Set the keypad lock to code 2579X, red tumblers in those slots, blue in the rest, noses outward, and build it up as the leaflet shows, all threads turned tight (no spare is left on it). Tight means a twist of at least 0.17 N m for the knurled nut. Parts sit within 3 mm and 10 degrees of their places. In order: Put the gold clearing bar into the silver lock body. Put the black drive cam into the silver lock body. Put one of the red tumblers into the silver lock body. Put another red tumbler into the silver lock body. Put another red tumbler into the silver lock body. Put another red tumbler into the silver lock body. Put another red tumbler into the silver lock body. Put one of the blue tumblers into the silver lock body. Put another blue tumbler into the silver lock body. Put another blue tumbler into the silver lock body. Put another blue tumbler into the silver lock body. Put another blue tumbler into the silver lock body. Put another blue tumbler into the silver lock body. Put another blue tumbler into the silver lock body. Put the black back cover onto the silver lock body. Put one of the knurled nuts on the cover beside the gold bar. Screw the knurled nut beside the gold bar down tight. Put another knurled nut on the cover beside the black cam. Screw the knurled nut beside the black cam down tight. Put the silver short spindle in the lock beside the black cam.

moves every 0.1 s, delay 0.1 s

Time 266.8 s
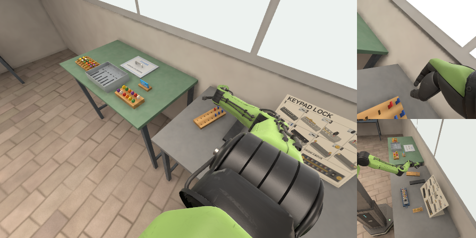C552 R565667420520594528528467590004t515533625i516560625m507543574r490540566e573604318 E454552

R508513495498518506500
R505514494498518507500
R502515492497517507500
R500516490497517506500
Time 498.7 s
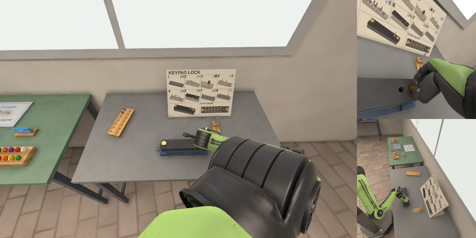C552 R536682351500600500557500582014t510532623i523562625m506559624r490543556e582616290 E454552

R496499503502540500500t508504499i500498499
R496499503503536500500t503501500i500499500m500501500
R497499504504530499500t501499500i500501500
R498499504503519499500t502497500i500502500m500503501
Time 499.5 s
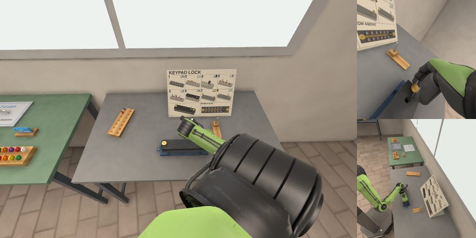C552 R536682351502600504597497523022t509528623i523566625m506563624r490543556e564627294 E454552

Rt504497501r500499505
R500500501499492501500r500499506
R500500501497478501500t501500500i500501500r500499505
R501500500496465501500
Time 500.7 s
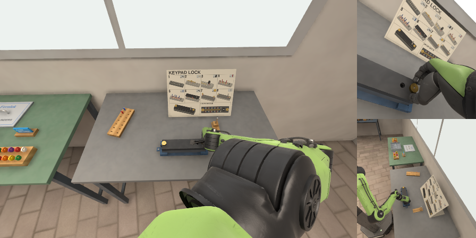C552 R536682352500600502507498600029t515525624i523569625m506569625r490540566e593602294 E454552

R499500500500490501500t500499500i500496500m500495500r499500500
R499500500500497500500i500497501m500496501r500500501
R500499500500500500500t500497501i500497501m500497501r500500501
R500500500500505500500t500503499i500499499m500499499
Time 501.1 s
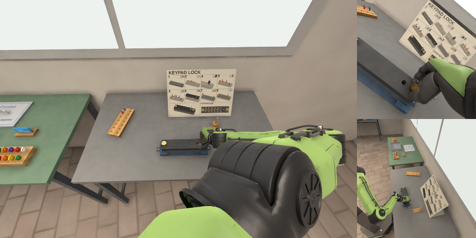C552 R536682351499600501487499599021t515527624i524564625m506563625r490540566e596594298 E454552

R500500500500514500500t501515496i499494497m500494497r500500498
R500500500500521499500t502524492i498489496m500490495r500500497
R499500500500526499500t502518495i499492498m500493497r500500497
R499500500499528499500t503519494i499490497m500493497r500500497
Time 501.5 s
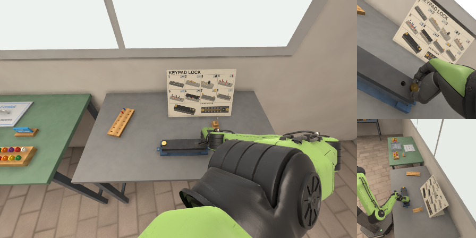C552 R536682351499600502504498600017t514530623i524563625m506560624r490540564e594600295 E454552

R500500501499529500500r500500497
R500499501499529500500t506516495i498491497m499494498r500500497
R500499500499529500500t507519494i497490497m499492497r500501497
R499499501499528500500t508522493i497489497r500501497
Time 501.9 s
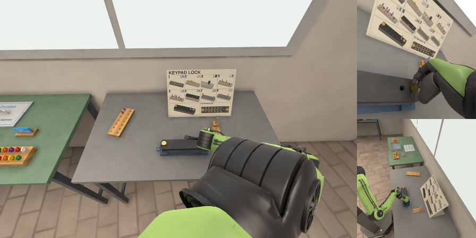C552 R536682351500600500544500590015t511531623i524562625m506559624r490540561e586613290 E454552

R499499501500528500500t509524492i498488496m500492497r500501497
R499499501500529500500t509523492
R499500501501529500500t510521493i498489496r500501498
R499500502501527500500t511518494i498491497m499493497
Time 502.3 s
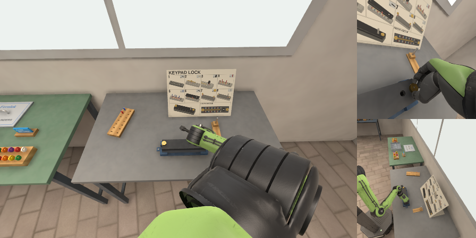C552 R536682351500600500576500565013t510532623i524561625m506559624r490542557e576622291 E454552

R499499502502525499500t512516495i498492497m499496498r500501499
R499499502502518499500t512514496i498493498m500498499r500501500
R499500503501509500500t513513496i498492497m500499499
Rt507506499i499496499m500499500
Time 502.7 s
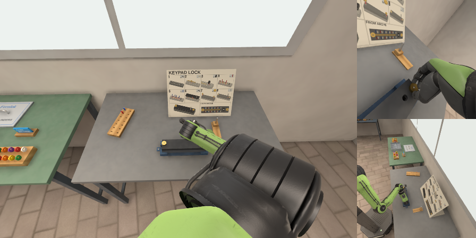C552 R536682351501600501594498535012t510532623i524562625m506557623r490543556e567626293 E454552

Rt499500500i500499500m500499500r500499500
Rt500499500i500501500m500501500
Rt501498500i500502500m500502500
Rt502497500i500504500m500503500
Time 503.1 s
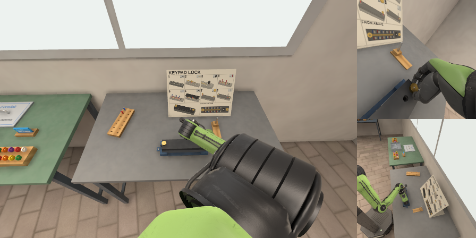C552 R535682351501600502594498533015t508531623i525563625m506558624r490542556e566627293 E454552

Rt503493500i500507500m500509500r500499502
Rt505493501i499505500m500511501r500499505
Rt504496501m501509501r500498506
Rt503499501m501503501r500499506
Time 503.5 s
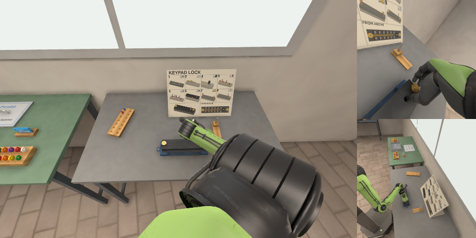C552 R535682351501600502594498533027t511525623i525568625m506565624r490541557e566627293 E454552

Rt503500500r500500505
hold
Rt502500500i500501500r500500502
hold
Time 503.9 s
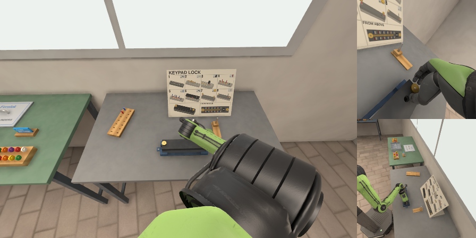C552 R535682351501600502594498533032t515523624i524570625m507571625r490540565e566627293 E454552

hold
R502499500499485501500
R502500500498468501500
R502500500498457501500t499500500
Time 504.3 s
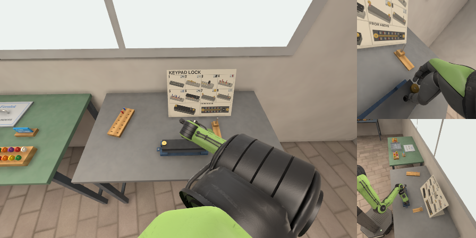C552 R536682351501600501589499546032t516523624i524571625m507571625r490540566e569626292 E454552

R501500500499453500500
R500500499500452500500
R499500499501454500500
R499500500501457501500
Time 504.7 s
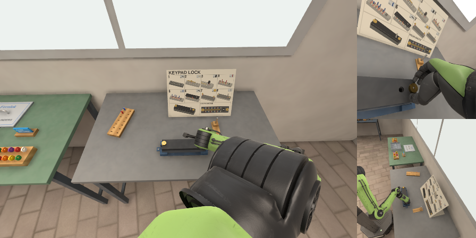C552 R536682351501600500540499591032t515523624i524571625m507571625r490540566e585614290 E454552

R499499500501461501500t500503500i500496500m500496500
R500499500500465501500t500507500i500492500m500492500
R500500501499471501500t500507499i500497499m500497499r500500499
R500500500499483501500t501517496i499492498m499493497r500500497
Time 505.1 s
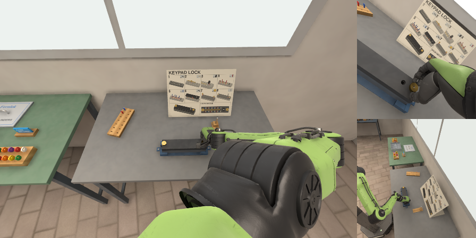C552 R536682351500600501492499600025t515526624i524567625m507567625r490540566e596596297 E454552

Rt502524491i498488496m499489495
R499499500t502524491i498487496r500500497
R499499501500502501500t502524491i498485496m500493498r500500497
R499499501500509500500i498485495
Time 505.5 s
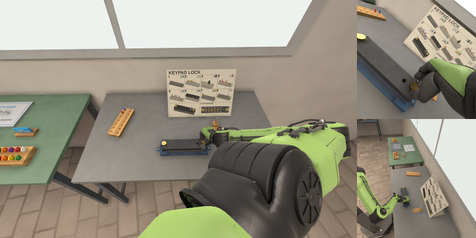C552 R536682351499600500477499597015t516533623i523565625m506560622r490540563e597591300 E454552

R499500501501517500500r500500497
R499500500501524499500
R499500500500527499500i498487496r500501497
R499500501500529499500
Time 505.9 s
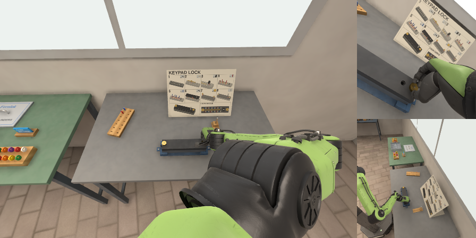C552 R536682351500600502503498600014t512532623i523563625m506560623r490540559e595598296 E454552

R500500501499529500500t507516495i499492498m500496499r500501498
R500500501499529500500t509518494m500495498r500501499
R499500501499529500500t510519493i499491497r500501499
R499500501499530500500t511520493i498490497m500496498r500502499
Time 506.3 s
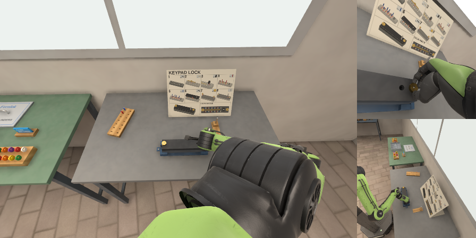C552 R536682351500600500543499590012t509533623i524563625m506558623r490542556e587611291 E454552

R499500501500530500500t512519494m500498499
R497499502500529500500t512517495
R497499503501528500500t512515495
R497499504501526500500t513512496i498491497
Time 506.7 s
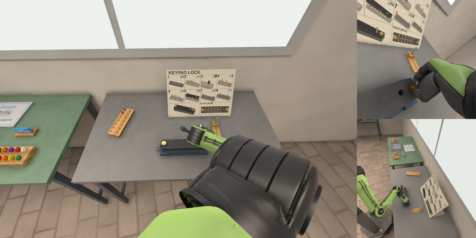C552 R536682351500600500576500565008t509537622i524562625m506556622r490544556e577621291 E454552

R497499504501522500500t508514496i498490497m500498500
R497499504501513500500t508512497i499491498
R497499505501505500500t508510497i499492498m500499500
Rt509504500i499496499m500504502r500499502
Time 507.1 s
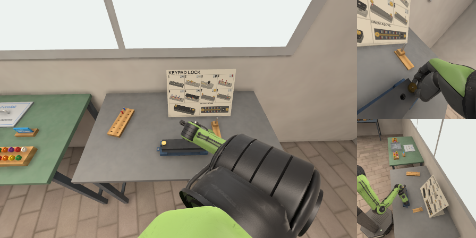C552 R536682350501600501590499543005t507539622i524562625m506554622r490544556e570625292 E454552

Rt508493502i500503500m500511503r500499505
Rt507486502i500508500m500515503r500497507
Rt508486502i500508500r500499506
Rt509489501r500499505
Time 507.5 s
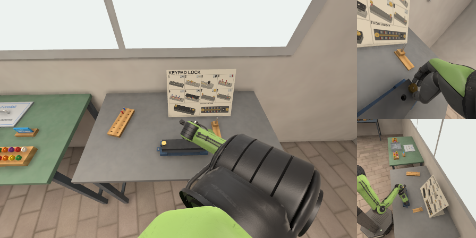C552 R536682351501600501590499543024t511528624i524567625m506567625r490541562e569625292 E454552

Rt504496500r500499504
Rt501500500r500499502
hold
hold
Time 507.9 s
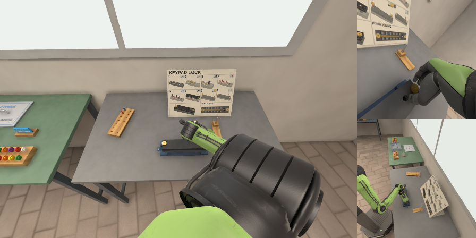C552 R536682351501600501590499543033t516522624i523571625m506570625r490540566e569625292 E454552

Rt499501500
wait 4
R500500499
hold
hold
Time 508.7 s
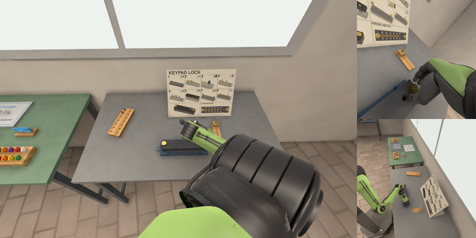C552 R536682351501600501590499543032t515523624i523571625m506570625r490540566e569625292 E454552

hold
R500497500e500497500
R499491500e500491500
R499485500e500485500
R500484500e500483500
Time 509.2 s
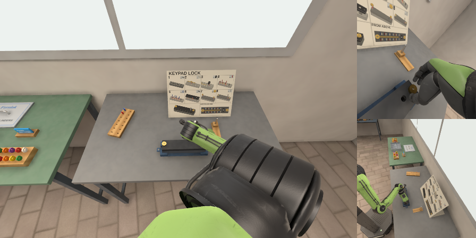C552 R536682351501600501590499543032t515523624i523571625m506570625r490540566e569626292 E454552

R500489499e500487499
Re500494499
R500499500
hold
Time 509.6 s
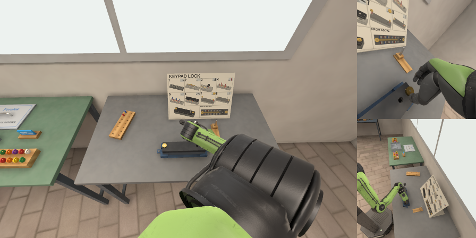C552 R536682351501600501590499543032t515523624i523571625m506570625r490540566e569625292 E454552

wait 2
Rt500499500i500501500
Rt500493502i499509502m499493497
Rt500480502i496522502m499481480
Rt500471500i495525500m500475462
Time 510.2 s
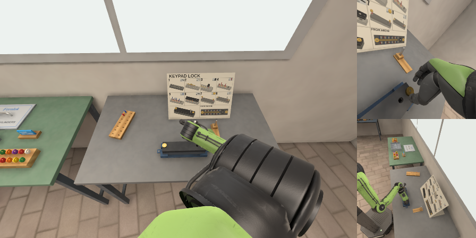C552 R536682351501600501590499543033t515523624i523571625m506570625r490540566e569625292 E454552

Rt500473497i494524496m501483460
Ri495514496m501495473
hold
Rm500500495
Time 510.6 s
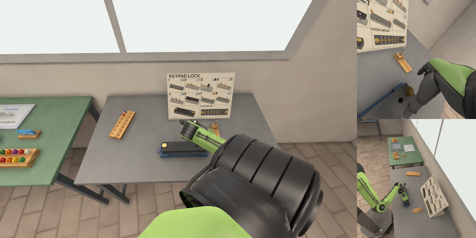C552 R536682351501600501590499543069t515490624i516604624m506543579r490540566e569625292 E454552

hold
hold
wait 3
R505498508503497500500t500503501i500492502
R511494518506494499500t500511501i500482502
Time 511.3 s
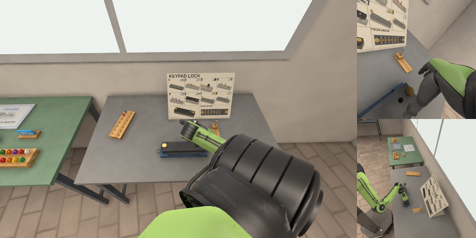C552 R536682351501600501590499543072t515488623i515606623m506543574r490540566e569625292 E454552

R518490528508491498500t500511501i500483501
R521488535510487498500t500513500i500488500
R521486538511485498500t500512500i500488500
R519486536510484498500t500512500i500487500
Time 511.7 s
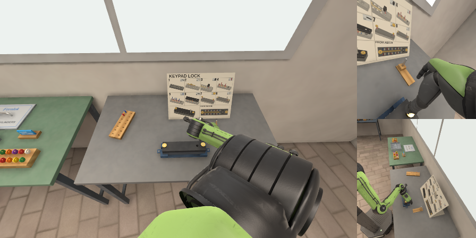C552 R541679360502599510585493552052t515499624i515588625m506543574r490540566e577618297 E454552

R516486533509484498500t500512500i500488500
R514487531507483499500t500511500i500488500
R512488529506482499500t500510500i500495500
R511489526505482499500t500509500i500495500
